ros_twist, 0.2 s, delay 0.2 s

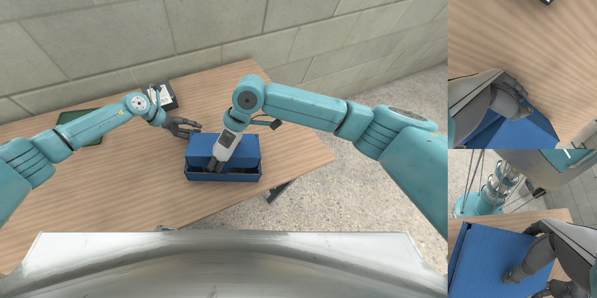R 376 -7 110, 28 -1 -96, -77 59 -23, 91, tips 14 -7 124, 21 99 125, 4 99 125. L 508 97 66, 5 -97 -24, 1 -24 97, 20, tips 15 -29 124, 21 -64 125, 4 -64 125. Base. Head 0 60. Camera 118 0 595, 50 0 -87, 0 -100 0

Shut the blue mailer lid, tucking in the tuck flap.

right_twist: {linear: {x: -0.022, y: 0.007, z: -0.014}, angular: {x: 0.03, y: 0.29, z: 0.00}}
right_gripper: {position: 0.084}
right_thumb: {thumb_x: 0.000, thumb_y: 0.000, thumb_z: 0.000}
right_index: {index_x: 0.000, index_y: 0.000, index_z: 0.000}
right_middle: {middle_x: 0.000, middle_y: 0.006, middle_z: -0.002}
left_twist: {linear: {x: 0.000, y: 0.000, z: 0.000}, angular: {x: 0.00, y: 0.00, z: 0.00}}
left_gripper: {position: 0.020}
left_thumb: {thumb_x: 0.000, thumb_y: 0.000, thumb_z: 0.000}
left_index: {index_x: 0.000, index_y: 0.000, index_z: 0.000}
left_middle: {middle_x: 0.000, middle_y: 0.000, middle_z: 0.000}
cmd_vel: {linear: {x: 0.000, y: 0.000}, angular: {z: 0.00}}
head: {pan: 0.00, tilt: 0.00}
